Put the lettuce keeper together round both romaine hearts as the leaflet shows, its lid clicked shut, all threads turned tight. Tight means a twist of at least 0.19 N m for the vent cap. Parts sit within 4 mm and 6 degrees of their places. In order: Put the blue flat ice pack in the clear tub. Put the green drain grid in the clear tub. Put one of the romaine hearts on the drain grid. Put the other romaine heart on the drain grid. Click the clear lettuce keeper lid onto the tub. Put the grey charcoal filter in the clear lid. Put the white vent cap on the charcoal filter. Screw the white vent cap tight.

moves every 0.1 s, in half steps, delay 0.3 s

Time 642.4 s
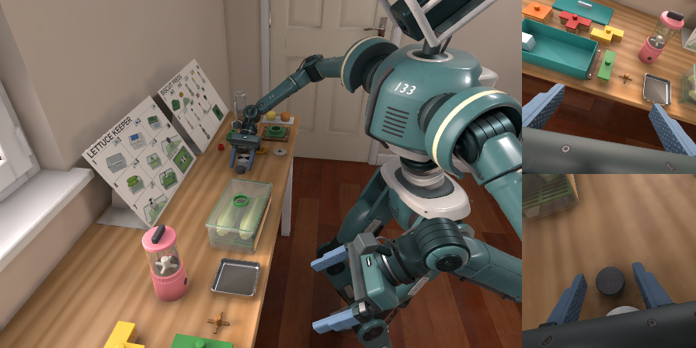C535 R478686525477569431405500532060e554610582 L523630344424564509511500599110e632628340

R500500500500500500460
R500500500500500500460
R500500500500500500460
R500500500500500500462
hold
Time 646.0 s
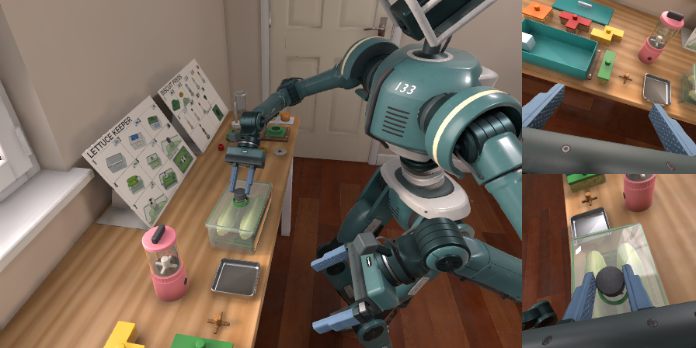C535 R483657450481568429403500526035e528624556 L523630344424564509511500599110e632628340

R500510500
R500510500
R500512500
R500512500
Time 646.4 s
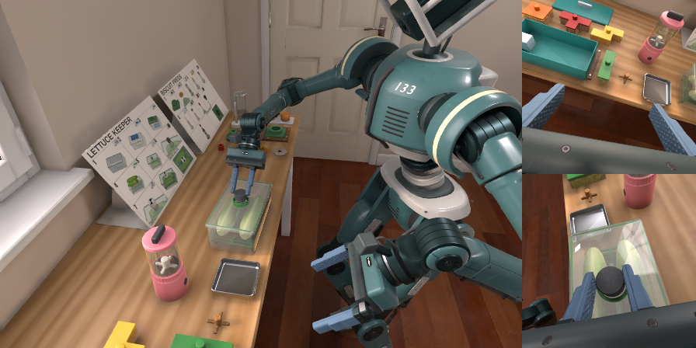C535 R483659451481569430403500525035e528624556 L523630344424564509511500599110e632628340

R500510500
R500506500
hold
hold
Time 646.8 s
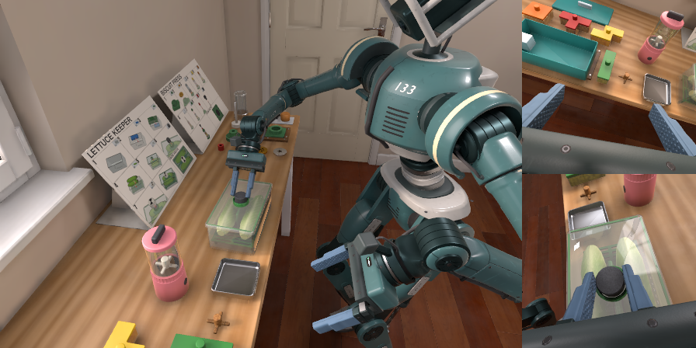C535 R483661451482569430403500525035e529625556 L523630344424564509511500599110e632628340

hold
R500498500500500500515
hold
hold
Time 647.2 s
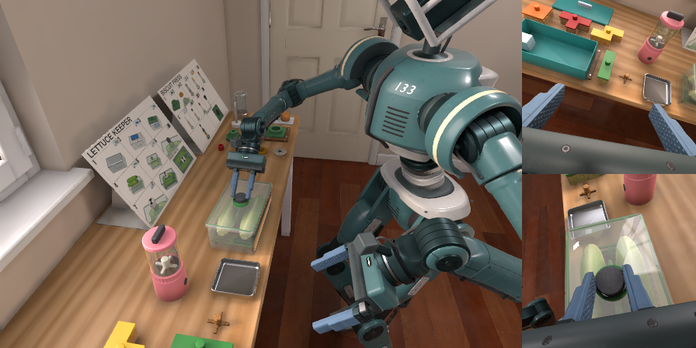C535 R483662451481569430403500525035e529625556 L523630344424564509511500599110e632628340

hold
hold
hold
hold
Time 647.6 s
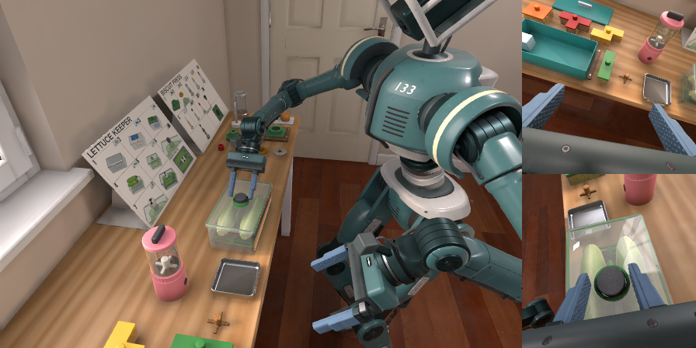C535 R483661451482569430403500525050e529625556 L523630344424564509511500599110e632628340

hold
R500480500500500500530
R500458504501502498500
R500444527505506494500
R499448554511510488500
R498478582517514480500
R498514600522520475500
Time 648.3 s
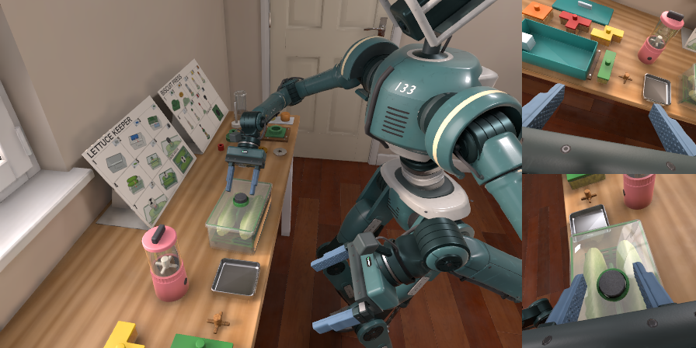C535 R483656451481569430403500526066e528624556 L523630344424564509511500599110e632628340

R498532609525524473500
R498536612529526474500
R498534612531526475500
R498534612530528477500
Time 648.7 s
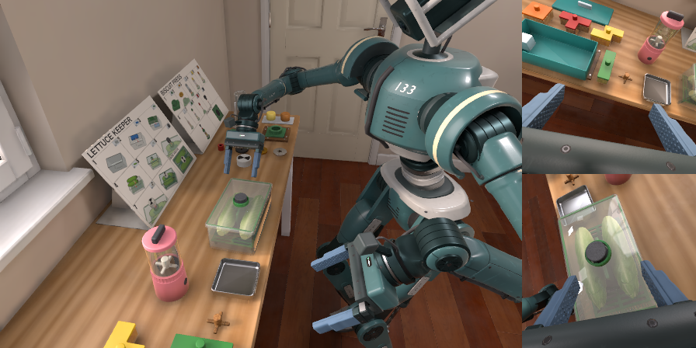C535 R483653469484580442408510538080e530616564 L523630344424564509511500599110e632628340

R498532612529530479500
R498534612530530482500
R498532612532530483500
R498532612532530483500
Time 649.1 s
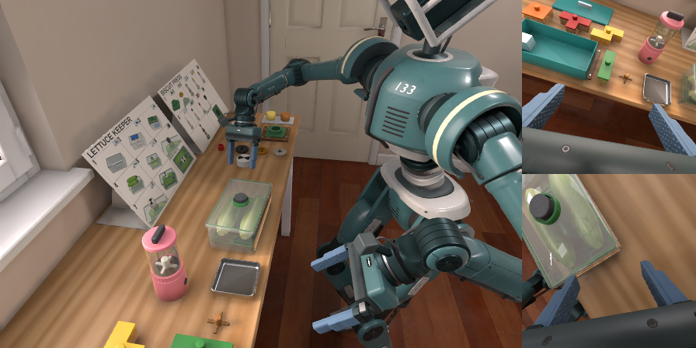C535 R483661495491593465422515561080e536610572 L523630344424564509511500599110e632628340

R497530611530530486500
R497530611528526490500
R499530606522520493500
R499528598516514495500
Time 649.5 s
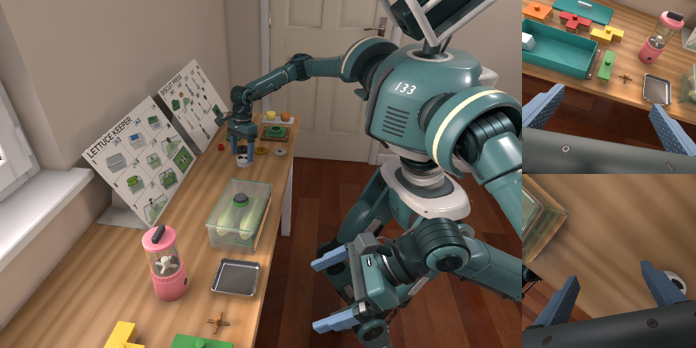C535 R482667516496599485437509577080e539607575 L523630344424564509511500599110e632628340

R500520574508508497500
R498512548
R499506524
R498502508502500501500
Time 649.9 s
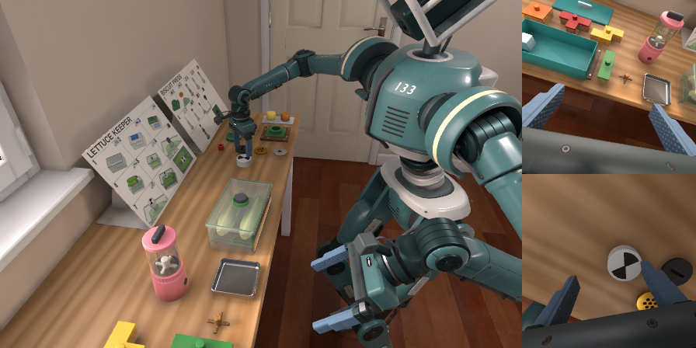C535 R482673537500600499448501585080e543605578 L523630344424564509511500599110e632628340

hold
hold
hold
hold
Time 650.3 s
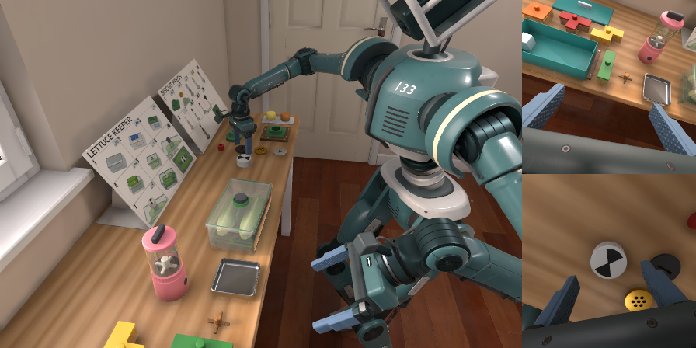C535 R481674542500600500449500586080e545603579 L523630344424564509511500599110e632628340

R503522499
R504544500
R504558502
R502558501
R500548500
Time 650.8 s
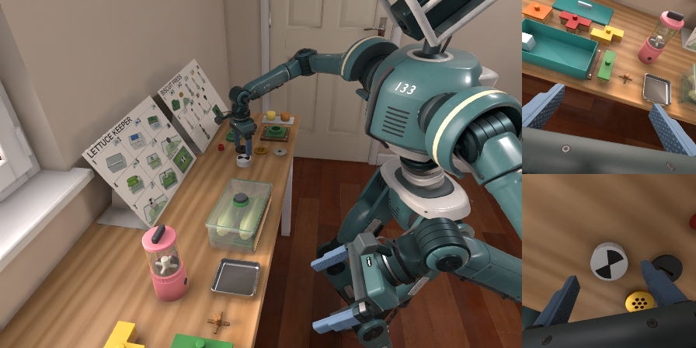C535 R482677542500600500449500586080e545604579 L523630344424564509511500599110e632628340

R500534500
R499516502500498500500
hold
hold
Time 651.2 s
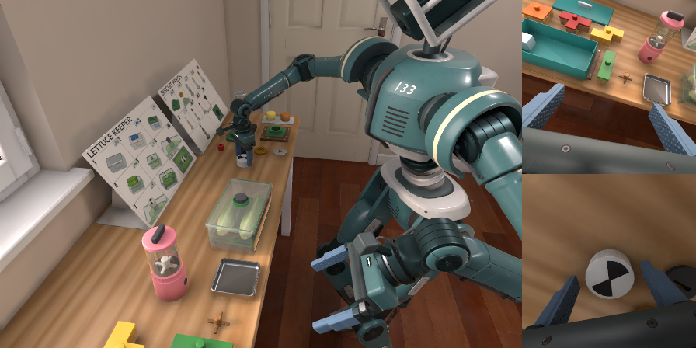C535 R482688542500600500449500586080e544608577 L523630344424564509511500599110e632628340

hold
R500500500500500500475
hold
hold
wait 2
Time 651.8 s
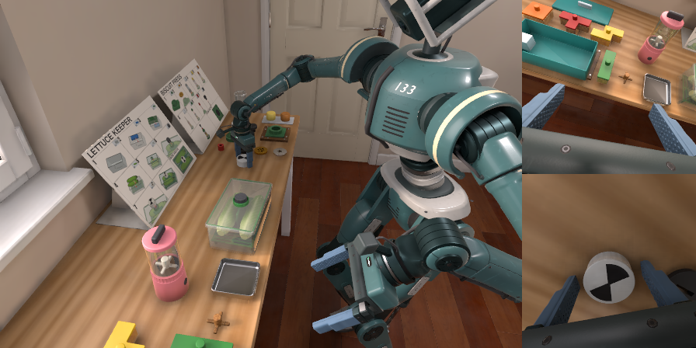C535 R482689542500600500448500585079e543609577 L523630344424564509511500599110e632628340

hold
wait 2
R500478500 L490506520500502500460
R501452498 L478514543500504500460
R497426487500492500500 L463520567500510500460
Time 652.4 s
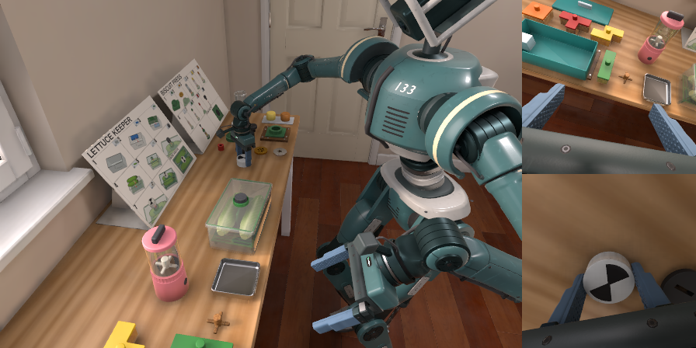C535 R482689542500600500448500585057e543609577 L523630344424564509511500599110e632628340

R498414474500478500500 L454524584500516500460
R498422447500460500500e481486493 L449528595502528501460
R497442428500446500500e469498482 L449530602504536502460
R496462421498438499500 L448530604503540504460
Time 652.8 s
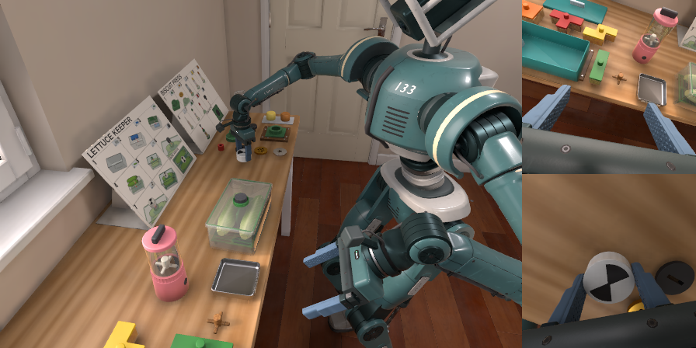C535 R482678540500600500444500583057e544605579 L518633354424564513516500599087e626626337

R496472430498436499500 L448530606504542505460
R497474436500436500500 L449528607503542506460
R496476439500436500500 L449528607505542507460
R497478440500436500500 L450528605506542510463
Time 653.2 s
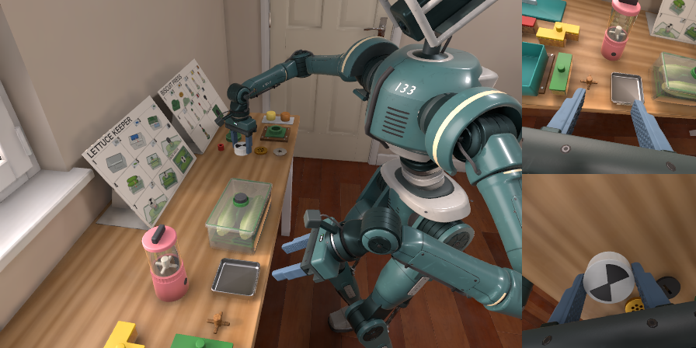C535 R481667526500600500417500556057e537605574 L507639374429563532539498592051e611631337

R497478440498436499500 L450528605506540510500
R497476440498436499500 L453528604506538510500
R496476442500436500500 L453526604506536510500
R496478442500436500500 L454526598506530510500
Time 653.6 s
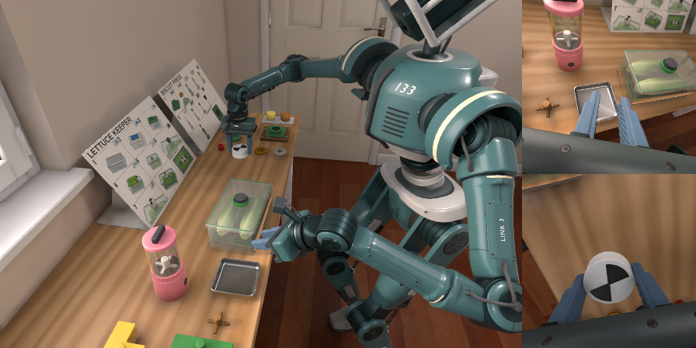C535 R481662515500600500402500518057e532607570 L498645393437559551561497579019e599637343

R497476440500436500500 L456526590504520509500
R497476440500436500500 L464520569503510504500
R497476440498438499500 L476512546501504503500
R496478442498438499500 L486506522
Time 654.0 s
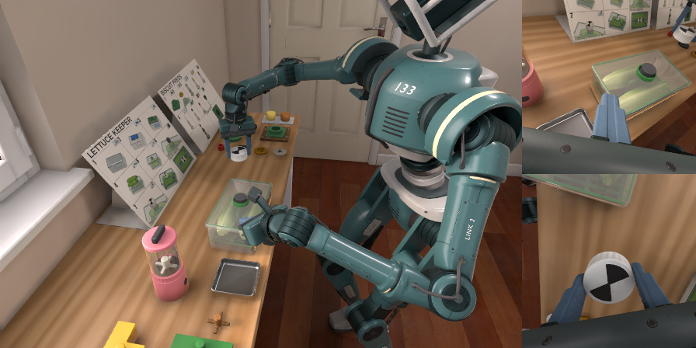C535 R480657502500600500404500472057e525608562 L488651413448552568579499561000e584643354

R496476442500436500500
R496476442500436500500 L500500500
R497476440500436500500
R497478440500436500500
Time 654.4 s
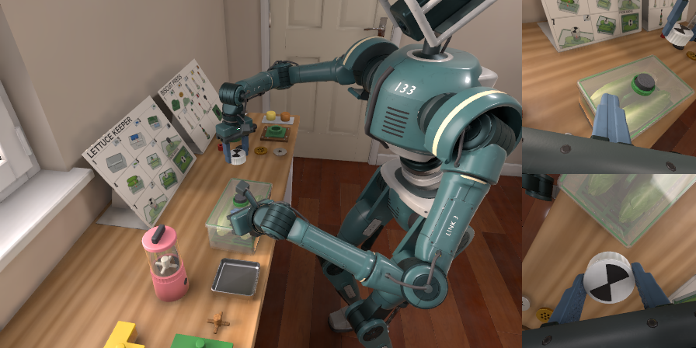C535 R479652488500600500431500428057e517607551 L482654424450550571582500557000e577645361

R497476440500436500500
R497476440500436500500
R496476442498436499500
R496478442498436499500
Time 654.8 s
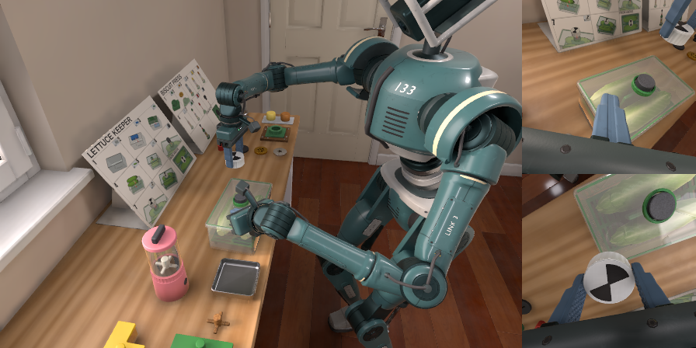C535 R479648478500600500465500406057e513606543 L482654424450550571582500558000e577645361

R495482444500436500500
R497492445500436500500
R497502445499436502500
R499528450497440501500
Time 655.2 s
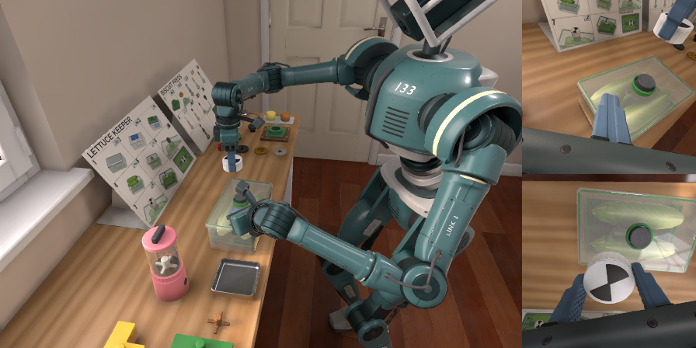C535 R478643465501600500510500401057e508602533 L482654424450550571582500558000e577645361

R498548456500450500500
R499556472500468500500
R500546487500486500500
R499526497
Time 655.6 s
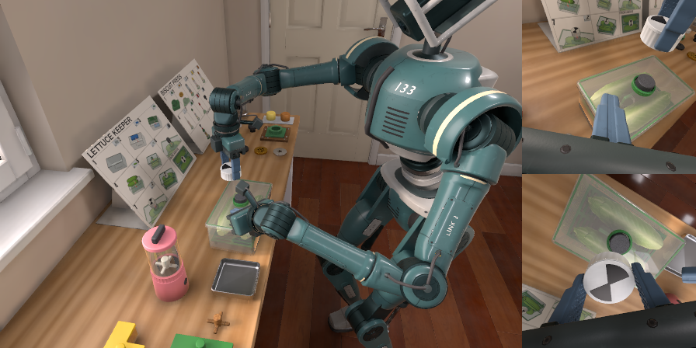C535 R478644454500600500553500415057e506601523 L482654424450550571582500558000e577645361

R500510500
hold
hold
R518502505 L490512515
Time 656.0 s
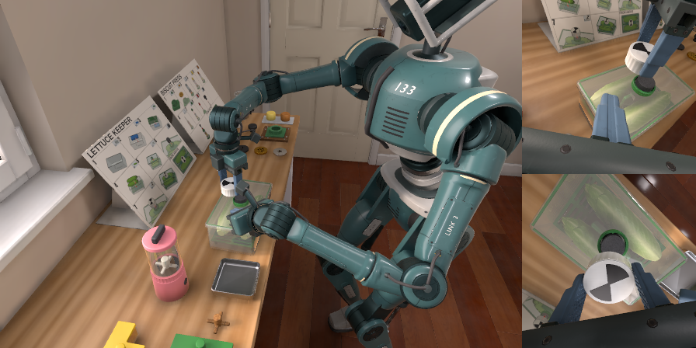C535 R478653450500600501565500424057e506604519 L482654424450550571582500558000e577645361

R532508508499498502500 L480526530
R533520510 L480538535501502498500
R523526507 L484544526e491514531
R512526504 L491538513
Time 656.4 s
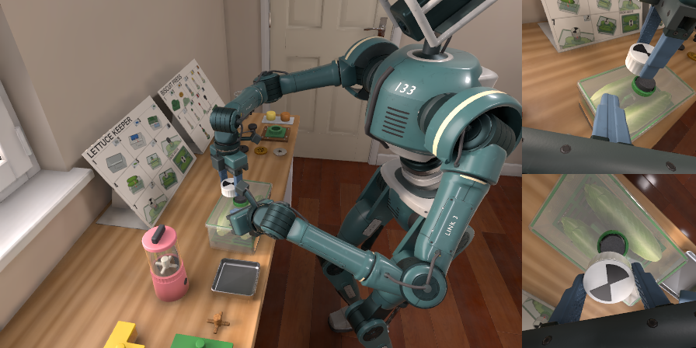C535 R480654451500600500565500424057e507606521 L481656426450550571582500558000e575646364

R504524502 L497530505
R500520500 L500522500
R500520500 L500520500
R500520500 L500512500
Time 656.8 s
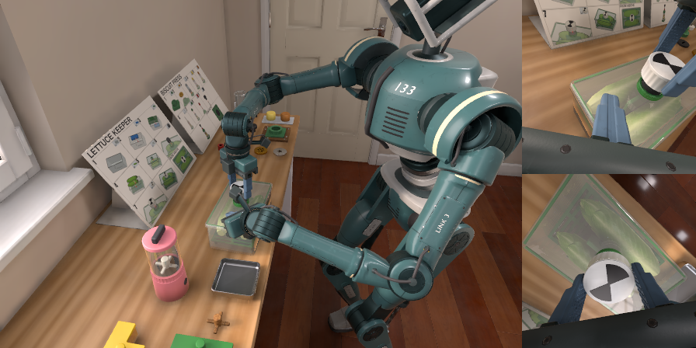C535 R484658452499600500565501424057e508608523 L478663430451550571582499557000e574648368

R500518500
R498512499
hold
hold
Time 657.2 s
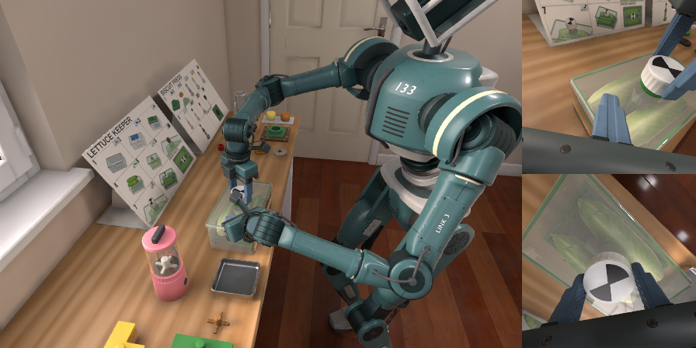C535 R484663452499600500566501424058e508610523 L478665430450549572582500557000e575648369

R500502500498504499500
R500502500500524500500
R500502500500546500500
R500502500501570498500
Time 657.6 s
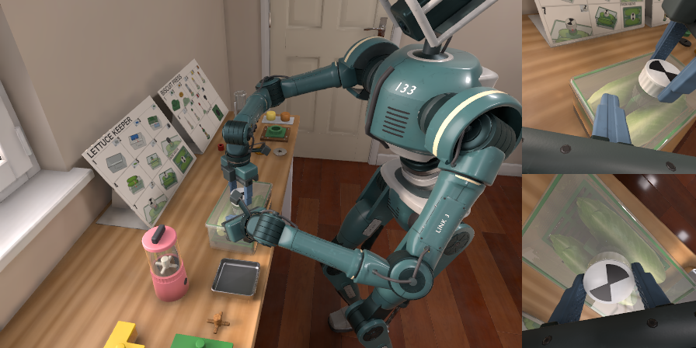C535 R484663452499600500565501424058e508610523 L478665430450549572582500557000e575649369

R500502500501586498500
R500502500500594500500
R500502500500596500500
R500504500500598500500
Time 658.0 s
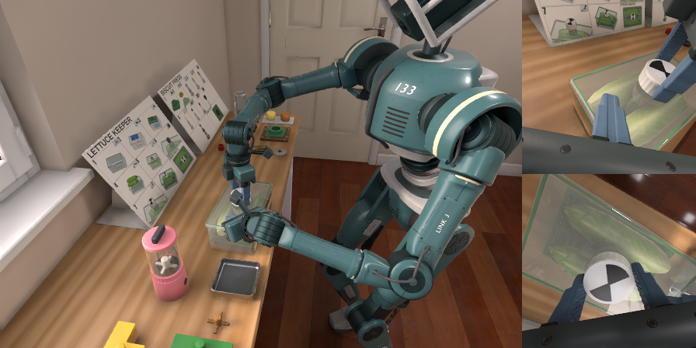C535 R484664452499600500540500408058e509611523 L478665430450549572582500557000e575649369

R500502500500596500500
R500504500500596500500
R500502500502596501500
R500504500502596501500
